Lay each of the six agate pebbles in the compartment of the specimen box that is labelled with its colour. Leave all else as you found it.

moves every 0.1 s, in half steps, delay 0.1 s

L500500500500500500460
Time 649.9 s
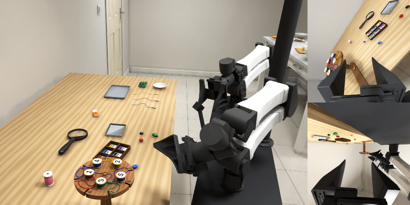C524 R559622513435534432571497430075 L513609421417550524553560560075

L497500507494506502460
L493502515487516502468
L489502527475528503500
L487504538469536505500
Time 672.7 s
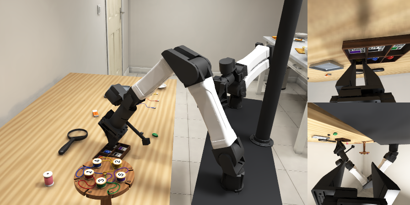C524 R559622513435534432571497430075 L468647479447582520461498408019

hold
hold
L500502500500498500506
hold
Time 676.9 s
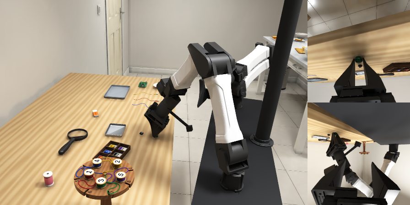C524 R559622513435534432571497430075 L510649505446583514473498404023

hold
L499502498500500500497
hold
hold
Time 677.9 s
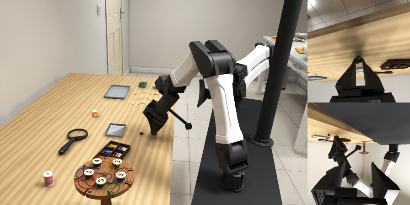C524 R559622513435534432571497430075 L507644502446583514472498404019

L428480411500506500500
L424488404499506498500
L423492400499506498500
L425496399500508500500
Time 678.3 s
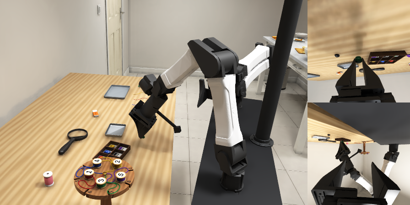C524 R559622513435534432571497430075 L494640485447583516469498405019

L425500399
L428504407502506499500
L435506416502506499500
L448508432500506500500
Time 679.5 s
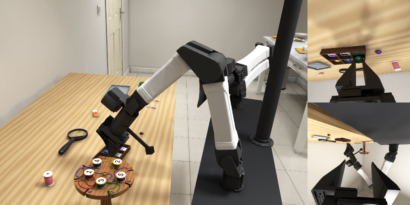C524 R559622513435534432571497430075 L472641455449584520462498408019

L495530503
L498522501
L498512501
L500506503
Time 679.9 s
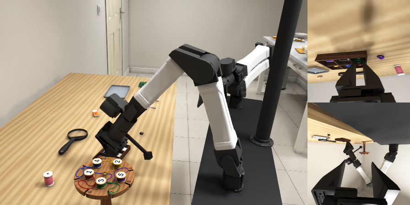C524 R559622513435534432571497430075 L471647456449583520462498408019

hold
hold
hold
L498500501498500501506
hold
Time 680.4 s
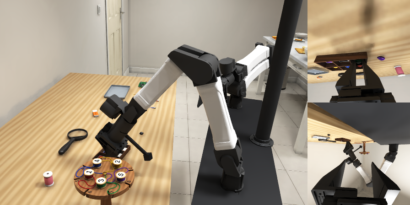C524 R559622513435534432571497430075 L471648456449583520462498408019

hold
hold
L500492500
L498474501
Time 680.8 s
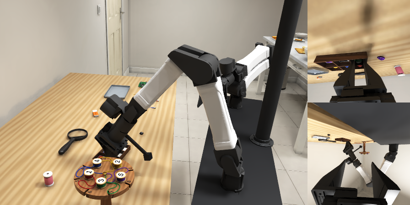C524 R559622513435534432571497430075 L471648456448583519462498408025

L495452493500502500500
L492432481500504500500
L487438460500508500500
L478468433500508500500
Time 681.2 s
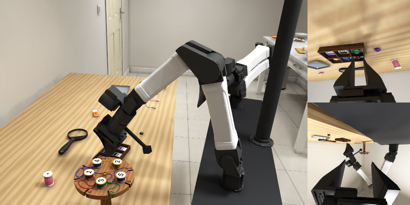C524 R559622513435534432571497430075 L470638454448583520460498408025

L474504423500506500500
L477526436500506500500
L485530457
L492520479
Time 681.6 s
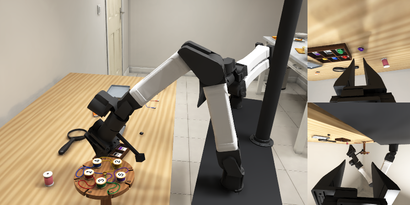C524 R559622513435534432571497430075 L465639441449583522457498410025

hold
hold
hold
L493516505500502500510
L487530509
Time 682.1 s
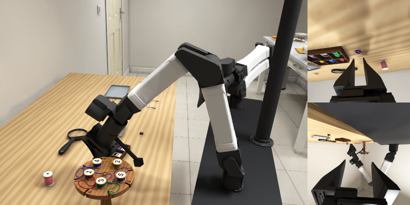C524 R559622513435534432571497430075 L465640440449583522457498410025

L484538509
L486536507501500502500
L491532504
L497522502
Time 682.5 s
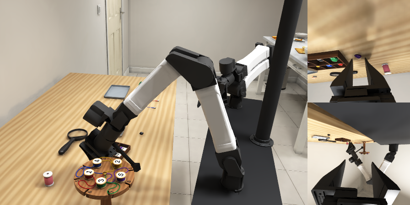C524 R559622513435534432571497430075 L462647441449583522456498410035

L500514503
hold
hold
L500502500500500500497
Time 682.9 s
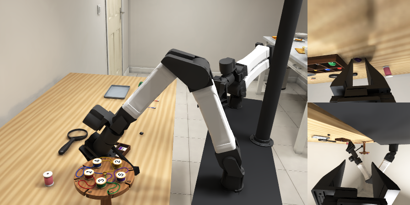C524 R559622513435534432571497430075 L462649441449583523456498410035

hold
L500502503500500500497
hold
L500502500500500500497
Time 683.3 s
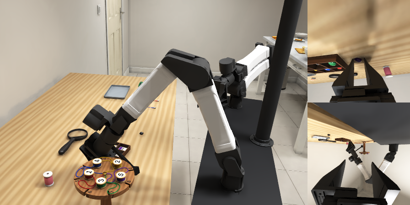C524 R559622513435534432571497430075 L462649441449583523456497410029

hold
L500502500500500500497
hold
L500502500500500500497
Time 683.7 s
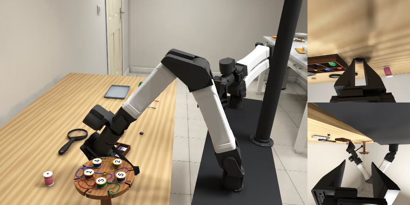C524 R559622513435534432571497430075 L462649441449583523456498410023

hold
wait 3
L502486506
L506470513
L516458530500498500500
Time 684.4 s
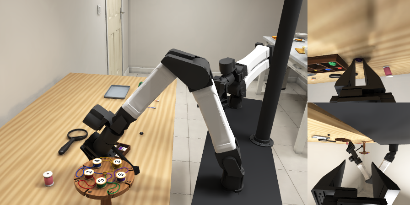C524 R559622513435534432571497430075 L462649441449583523456498410021

L526458548500496500500
L536468565
L543478580500496500500
L546488587
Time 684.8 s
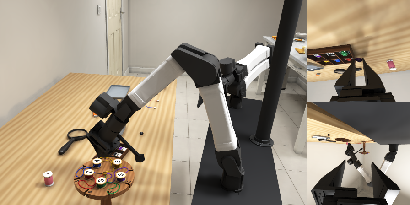C524 R559622513435534432571497430075 L466641449449583522457498410021

L544494588500496500500
L543498582500496500500
L538500576500496500500
L532504560499496498500
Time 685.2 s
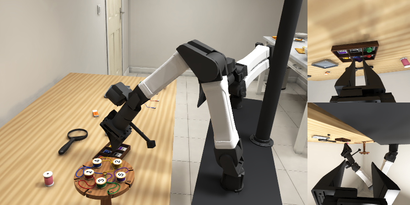C524 R559622513435534432571497430075 L474640466448583521459498409021

L526508548
L517508527
hold
hold
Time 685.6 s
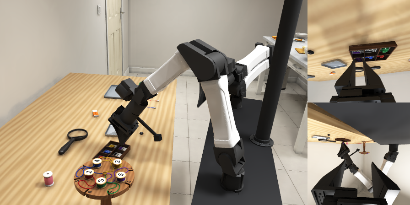C524 R559622513435534432571497430075 L479641475449583520461498408021

hold
L496514501501498502500
L494530502
L497536502
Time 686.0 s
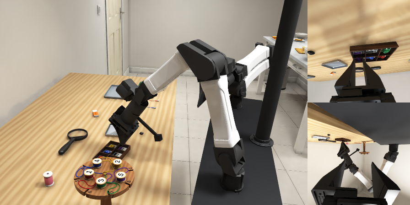C524 R559622513435534432571497430075 L479642476448583520461498408021

L497532502
L497522500500498500500
L498514501
hold
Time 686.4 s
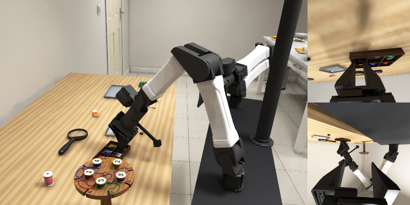C524 R559622513435534432571497430075 L479647476448583520461498408021

hold
hold
L499502498500500500505
hold
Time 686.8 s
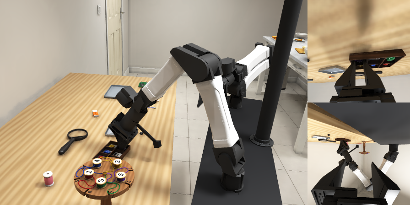C524 R559622513435534432571497430075 L479648476448583520461498408021

hold
hold
L500492500
L500478500
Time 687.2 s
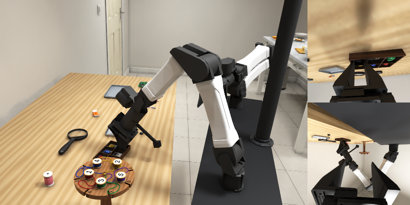C524 R559622513435534432571497430075 L479648476448583520461498408026

L502458503500498500500
L510440515500494500500
L521438534500492503500
L539454560500490503500
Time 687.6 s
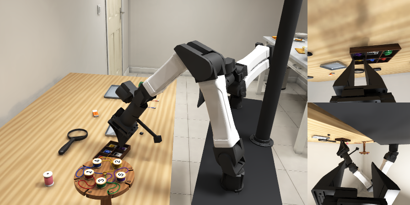C524 R559622513435534432571497430075 L479641477448583519463498407026

L550476579500490500500
L556494590500490500500
L557508589500490500500
L558520587498490501500
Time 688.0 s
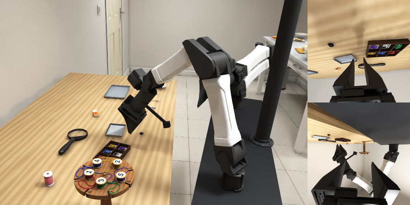C524 R559622513435534432571497430075 L487635491446583516468498405026

L553526576500490503500
L542528561501492502500
L527522539500494500500
L514512520
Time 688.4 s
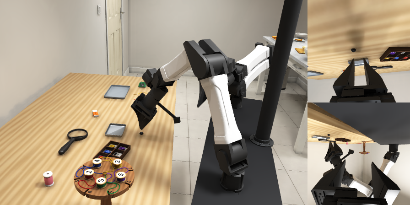C524 R559622513435534432571497430075 L497640505444582513474498403026

hold
hold
hold
L491514501500498500503
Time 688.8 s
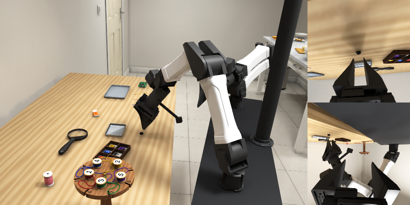C524 R559622513435534432571497430075 L499641508445582513475498403026

L484528501
L482536503
L485534503501500502500
L490528502
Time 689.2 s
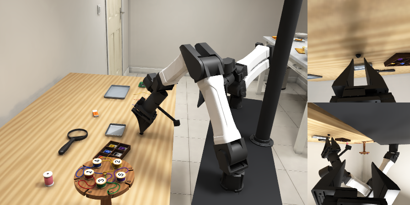C524 R559622513435534432571497430075 L496646508444582512476498403029

L494522502
hold
L500506500
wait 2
L500502500500500500497
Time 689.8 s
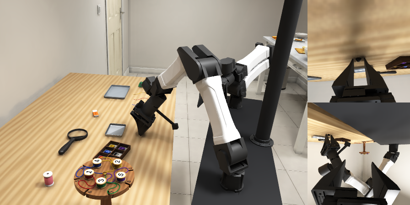C524 R559622513435534432571497430075 L495649509444582512476498403029

hold
L500502500499500498497
hold
L502502499500502500497
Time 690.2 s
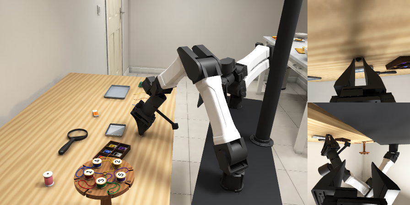C524 R559622513435534432571497430075 L495649509444582512476498403023

hold
L500502497500500500497
hold
L502502499499500498497
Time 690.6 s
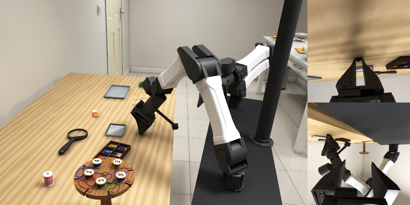C524 R559622513435534432571497430075 L495649509444582513476498403017

hold
hold
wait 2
L497486492500502500500
L492468481499504498500
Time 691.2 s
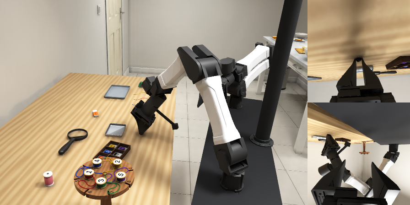C524 R559622513435534432571497430075 L495649509444582512476498403016

L482456457499506498500
L472458435500508497500
L461468413499508498500
L454476403499508498500
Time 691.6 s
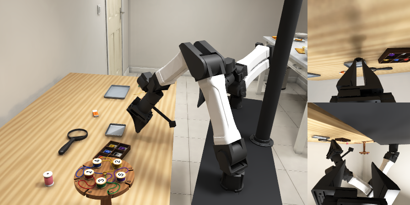C524 R559622513435534432571497430075 L492642501445582514473498404016

L451486395500508500500
L451494395502508499500
L455502400500508497500
L459506409499508498500
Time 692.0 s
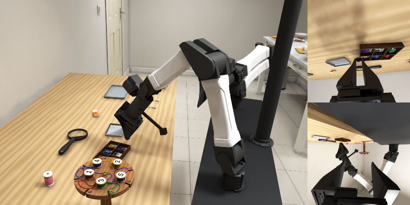C524 R559622513435534432571497430075 L482639480447583517467498406016

L466510426500508500500
L474510442500508500500
L484506467
hold
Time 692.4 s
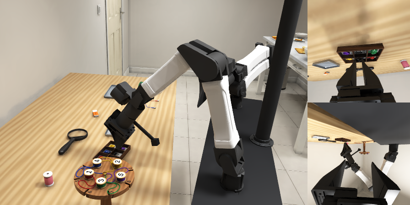C524 R559622513435534432571497430075 L476641467448583519463498407016

hold
hold
L497514502
L495526503
L495532503
